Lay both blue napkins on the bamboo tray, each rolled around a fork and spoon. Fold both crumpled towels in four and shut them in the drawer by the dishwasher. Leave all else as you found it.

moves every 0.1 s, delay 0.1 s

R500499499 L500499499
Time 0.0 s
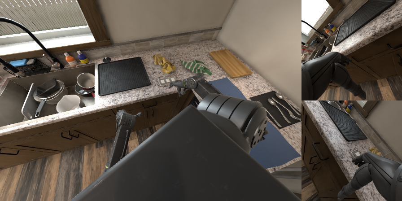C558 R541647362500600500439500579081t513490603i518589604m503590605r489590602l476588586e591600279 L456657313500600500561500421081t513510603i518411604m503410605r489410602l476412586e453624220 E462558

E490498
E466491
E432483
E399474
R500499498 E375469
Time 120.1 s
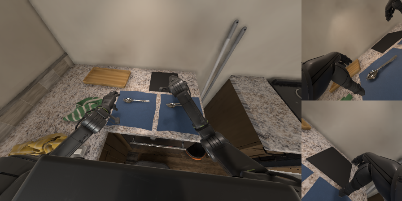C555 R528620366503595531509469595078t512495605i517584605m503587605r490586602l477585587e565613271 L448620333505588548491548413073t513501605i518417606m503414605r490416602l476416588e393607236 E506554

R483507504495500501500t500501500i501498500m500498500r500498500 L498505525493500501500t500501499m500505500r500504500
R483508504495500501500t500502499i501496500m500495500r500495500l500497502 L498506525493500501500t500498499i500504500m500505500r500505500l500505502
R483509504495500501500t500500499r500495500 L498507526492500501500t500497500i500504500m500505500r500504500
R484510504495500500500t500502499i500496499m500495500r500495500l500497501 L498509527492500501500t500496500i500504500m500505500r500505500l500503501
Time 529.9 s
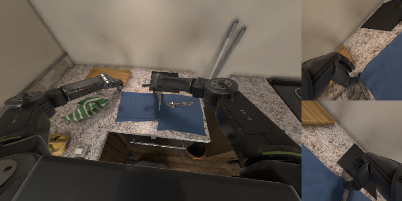C555 R504638374500600502505498600042t513512604i517567605m503568605r490567602l477569592e559568304 L439641377500600504481504402022t513478604i517444606m503443605r489443602l477442592e394574293 E506554

R532484465508497500500t500509499i500495500m500496500r500498500l500498500e550487489 L451491491506497499500
R528490469507497500500t499496501i500501500m500497500e541493488 L457494492505497499500
R523495475505498500500m500498500e531497489 L466497493504498499500
R515498484503499500500i500502500e518499493 L479499496
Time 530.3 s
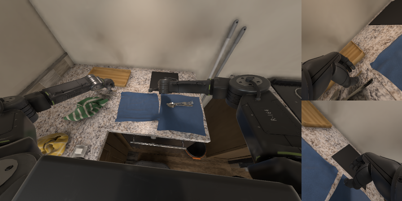C555 R514632364500599512501488599031t513520604i517562605m503565605r490565602l477567592e576563301 L424638375501600510484510402022t513478604i517444606m503443605r489443602l477441592e386570285 E506554

hold
L497499499
hold
hold
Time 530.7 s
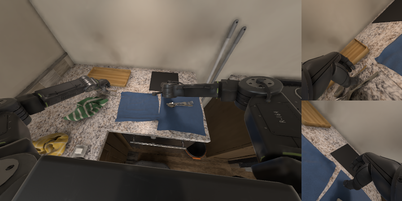C555 R517632361500599515500485599037t512515604i517564605m503564605r490565602l477566592e581562299 L418638375502599512485512402022t513478604i517444606m503443605r489443602l477441592e384569283 E506554

hold
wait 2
Lt500503501i500496501m500502499
Lt500512502i499486502m501512490r501509495l501504499
Lt500523501i497475500m501519475r501519482l504516491
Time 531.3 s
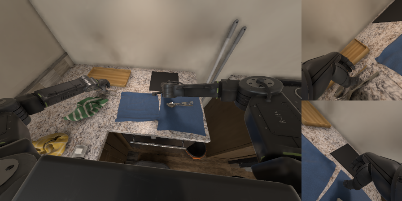C555 R517632360500599515500485599037t512515604i517564605m503564605r490565602l477566592e581562299 L418638374502599512485512402022t513478604i517443606m503444605r489443602l477441592e384569283 E506554

Lt500528498i496473497m502516465r502523465l506526476
Lt500522497i496481496m501508472r502514464l504521464
Lm501502482r502504474l503510470
Lr500500489l500501482
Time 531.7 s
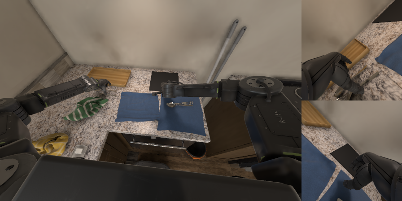C555 R517632360500599515500485599037t512515604i517564605m503564605r490565602l477566592e581562299 L418638374502599512485512402054t513505604i514414605m505463571r492467569l482467569e384569283 E506554

Li500499500m500500496r500500497l500499495
Lr499500497l500499497
hold
Lt500499501i500502501
Lr500500499
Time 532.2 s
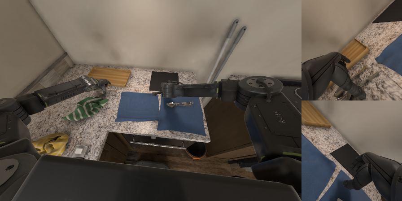C555 R517632360500599515500485599037t512515604i517564605m503564605r490565602l477566592e581562299 L418638374502599512485512402061t513510603i513411604m505463563r491467557l482467551e384569283 E506554

Lt500495501
L499500499t500495501i500504501
L498500498501500500500t500492502i500507502m500500499r500500499l500500499
L497501498t500500501i500503500l500500499
